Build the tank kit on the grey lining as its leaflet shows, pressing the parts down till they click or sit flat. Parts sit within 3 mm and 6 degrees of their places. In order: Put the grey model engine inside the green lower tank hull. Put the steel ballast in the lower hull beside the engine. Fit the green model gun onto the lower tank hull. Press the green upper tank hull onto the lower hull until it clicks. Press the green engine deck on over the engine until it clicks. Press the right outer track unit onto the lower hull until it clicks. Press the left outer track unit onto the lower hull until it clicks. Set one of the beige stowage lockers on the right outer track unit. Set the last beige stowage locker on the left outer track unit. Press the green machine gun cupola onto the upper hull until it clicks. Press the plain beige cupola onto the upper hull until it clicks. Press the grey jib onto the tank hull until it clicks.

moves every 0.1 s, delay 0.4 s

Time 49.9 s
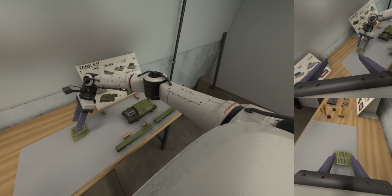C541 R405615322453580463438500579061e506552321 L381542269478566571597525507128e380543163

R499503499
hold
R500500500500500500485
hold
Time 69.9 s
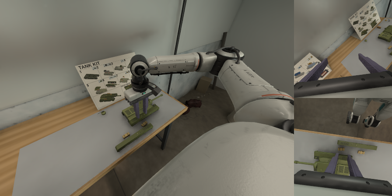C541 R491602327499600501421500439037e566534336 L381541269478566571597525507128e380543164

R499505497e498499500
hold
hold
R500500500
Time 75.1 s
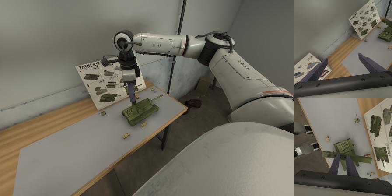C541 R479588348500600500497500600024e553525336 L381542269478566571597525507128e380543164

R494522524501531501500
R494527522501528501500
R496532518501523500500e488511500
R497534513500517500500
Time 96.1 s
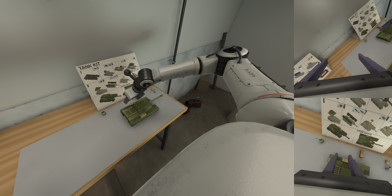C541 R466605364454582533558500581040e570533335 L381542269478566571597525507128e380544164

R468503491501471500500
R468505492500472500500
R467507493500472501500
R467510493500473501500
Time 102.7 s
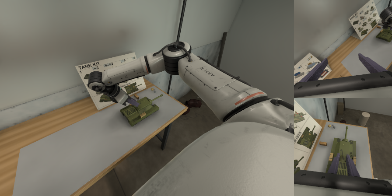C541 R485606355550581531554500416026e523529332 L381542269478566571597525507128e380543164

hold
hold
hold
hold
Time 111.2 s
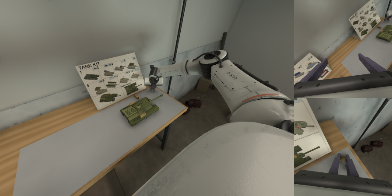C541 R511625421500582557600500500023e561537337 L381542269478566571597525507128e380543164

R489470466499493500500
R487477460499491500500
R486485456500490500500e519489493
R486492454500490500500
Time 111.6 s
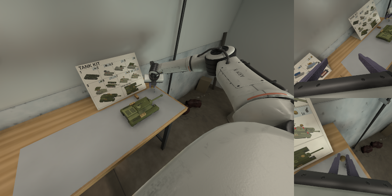C541 R510614417498582557600500503023e568531335 L381542269478566571597525507128e380543164

R485496453499490500500
R485500453499490500500
R486503454499490500500
R487506458499490500500e505499498
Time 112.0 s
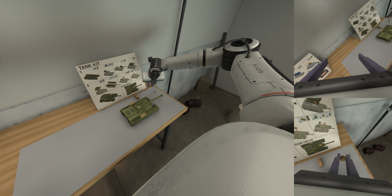C541 R504605399490582557599501517023e577526332 L381542269478566571597525507128e380543164

R489508464500492500500
R492508476500495500500
R496507487499497500500
R498504495
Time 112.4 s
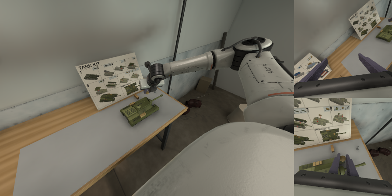C541 R498605379481582554595501531023e581526330 L381542269478566571597525507128e380543164

hold
hold
hold
hold
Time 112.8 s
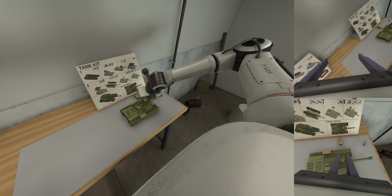C541 R495608370478582553593501538023e581527331 L381542269478566571597525507128e380543163

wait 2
R500502500
R500504500
R500505500
R500505500
R500504500
R500506500
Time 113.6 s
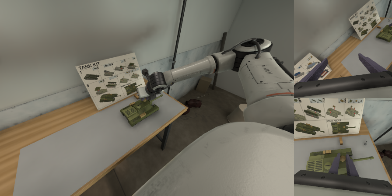C541 R495609370478582552592501538023e580527331 L381542269478566571597525507128e380543163

hold
hold
R502505500
R503504500
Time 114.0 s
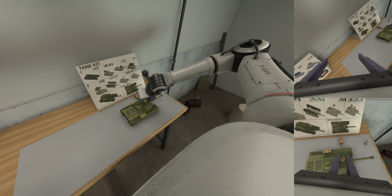C541 R495610370478582553592501538023e580528331 L381542269478566571597525507128e380543164

R502503500
hold
R501502500
R500503500
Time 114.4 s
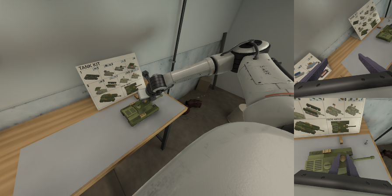C542 R495610369477582552592501538023e581528331 L381542269478567571597525507128e380543163

hold
R500503500
hold
hold
R501506500
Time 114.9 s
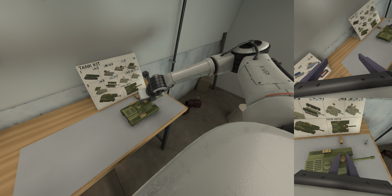C541 R495611370477582553592501538023e580528331 L381542269478566571597525507128e380543164

R502510499
R503512499
R503514499
R503514499
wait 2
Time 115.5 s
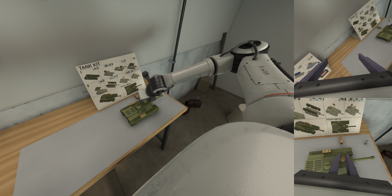C541 R495611370477581554592501538023e581529331 L381542269478566571597525507128e380543164

R502507499499500499500
R500501500500500500510
R500500500499500500506
hold
R500500500500500500500
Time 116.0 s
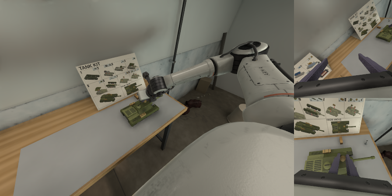C541 R495611370477581554592501538023e581529331 L381542269478566571597525507128e380543164

hold
hold
hold
hold
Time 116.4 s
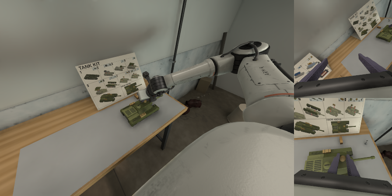C541 R495611369477581554592501538030e581529331 L381542269478566571597525507128e380543164

R501495499e500495499
R502489499
R508481504500502500500
R514476514499504499500
R520480528498506499500
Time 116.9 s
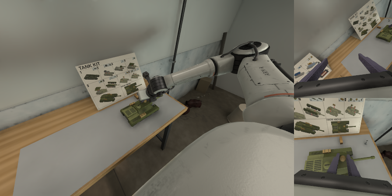C542 R495610369477581554592501538029e581528330 L381542269478566571597525507128e380543163

R523489540498508499500
R524498545499508499500e501498499
R523504546499508499500
R521509546499508499500
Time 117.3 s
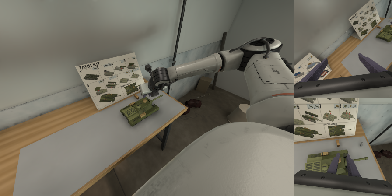C541 R501601376480582554594501533029e586526328 L381542269478566571597525507128e380543164

R519515544499507500500
R515521539499506500500
R511524531500504499500
R506521519
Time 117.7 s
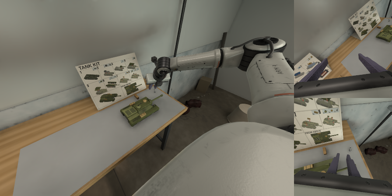C541 R511602396488583554598500521029e585526329 L381542269478566571597525507128e380543164

R502514508501501500500
R500506502
hold
hold
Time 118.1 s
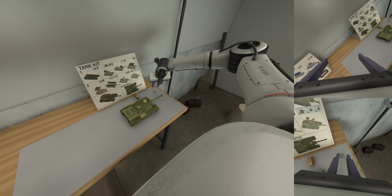C542 R516612409492584554599500515029e579530331 L381542269478567571597525507128e380543163

hold
R500501500
hold
hold
hold
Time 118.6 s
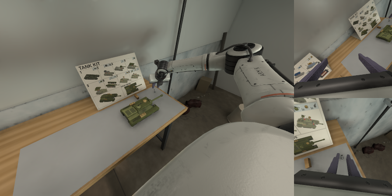C541 R516613410492584554599500515029e579530332 L381542269478566571597525507128e380543164

R500503501
R500507502
R499513503
R499517505499499500500
R500520506
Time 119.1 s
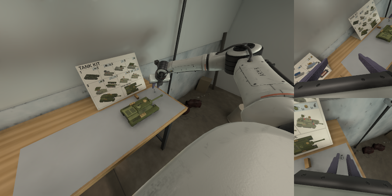C541 R516614410492584554599500515029e578531332 L381542269478566571597525507128e380543164

R499519505
R499515504
R499509502
R500504501
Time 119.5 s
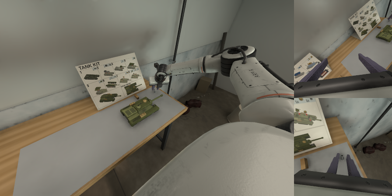C541 R516621412492584553599500515029e575534333 L381542269478566571597525507128e380543164

hold
hold
R500499500500500500479
hold
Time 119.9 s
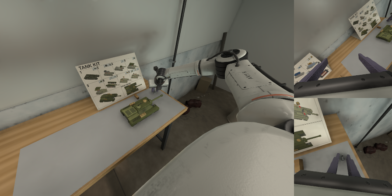C541 R516625413491584553599500515029e573536334 L381542269478566571597525507128e380543164

R500500500
hold
hold
hold
R500501500500500500494
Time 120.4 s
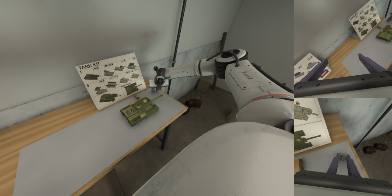C541 R516625413491584553599500515016e573536334 L381542269478566571597525507128e380543164

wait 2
R500494500
R500487498500502500500
R500477493500507500500
R500470486500514500500
R500472478500521500500
R500479471500526500500
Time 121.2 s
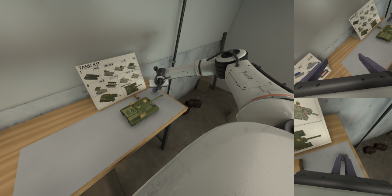C542 R516623413492584553599500515013e574535333 L381542269478567571597525507128e380543163

R500486468500529499500
R500490467499530499500
R499494467499530500500
R499498466500530500500
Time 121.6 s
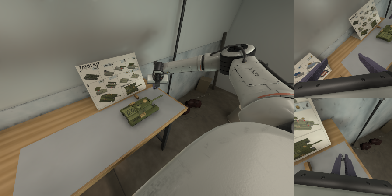C541 R516612405504584554600501491013e573530334 L381542269478566571597525507128e380543164

R500500466500530500500
R500502466499530500500e473499503
R499504466499530500500
R498505466500529500500
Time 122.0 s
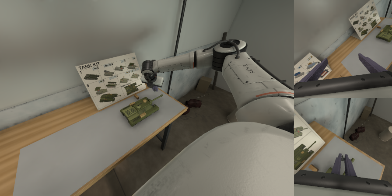C541 R515608391527584547586501448013e563529336 L381542269478566571597525507128e380543164

R499508469500526500500
R499511474500522500500
R499510483499515500500
R500509491499508500500
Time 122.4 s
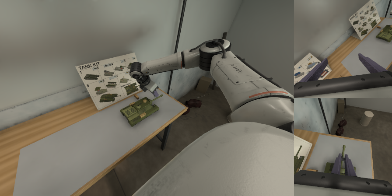C541 R515609376545584530554501416013e553530337 L381542269478566571597525507128e380543164

R500505496
R500502499500501500500
hold
hold
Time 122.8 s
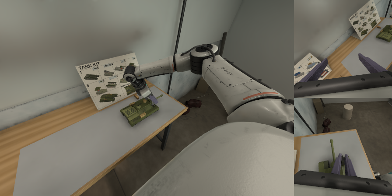C541 R515613366552584515529500404013e549533337 L381542269478566571597525507128e380543163

hold
hold
hold
R500502500
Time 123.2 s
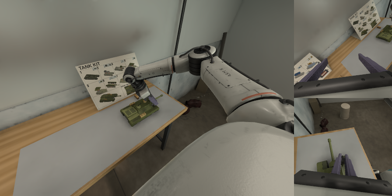C541 R515614365552584514527500404013e548533337 L381542269478566571597525507128e380543163

R500504500501500501500
R500505500
R500505500
R500505500
R500505500
R500503500
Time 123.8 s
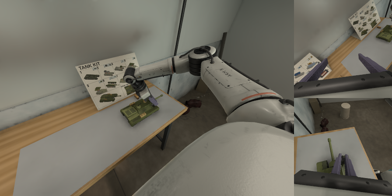C541 R515616365551585515527501404013e549534337 L381542269478566571597525507128e380543163

hold
hold
R501506500
R501509499
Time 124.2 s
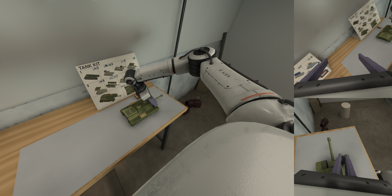C541 R515617366551584515527501404013e548535337 L381542269478566571597525507128e380543164

R502512499
R502514499
hold
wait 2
R501507500499500500500
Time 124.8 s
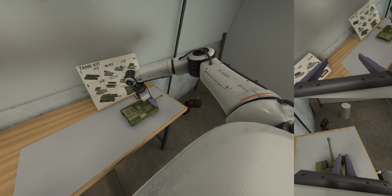C541 R515617366552584516527502404013e548535338 L381542269478566571597525507128e380543164

R500501500500500500510
R500500500500500500506
hold
hold
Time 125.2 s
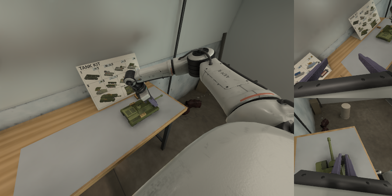C541 R515617366552584516527502404013e548535338 L381542269478566571597525507128e380543164

hold
hold
hold
hold
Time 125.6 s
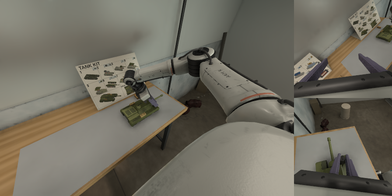C541 R515617365552584516527502404023e548535337 L381542269478566571597525507128e380543164

R499496500
R497489499500500500505
R494478498
R493467499500500500520
R496459500e500478498
R501455503500500499500e501470496
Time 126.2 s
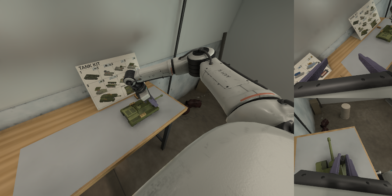C541 R515616365552584516527502404019e548534337 L381542269478566571597525507128e380543163

R510455507e506469495
R517459511501500498500e510471494
R524469514e516477494
R526480515500500498500
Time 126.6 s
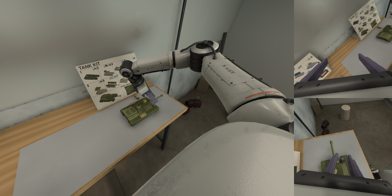C541 R513601365552584516527502404039e548524336 L381542269478566571597525507128e380543163

R520492511
R511500506
R505502503
hold
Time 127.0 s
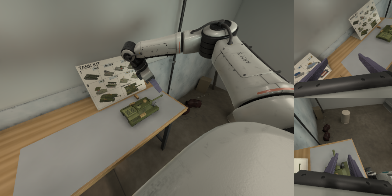C541 R521585370553583517527503404039e555515334 L381542269478566571597525507128e380543164

hold
hold
hold
hold
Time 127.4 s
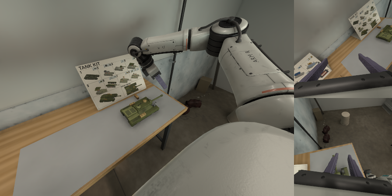C541 R525584373554582517527502404039e557515334 L381542269478566571597525507128e380543163

hold
hold
hold
hold
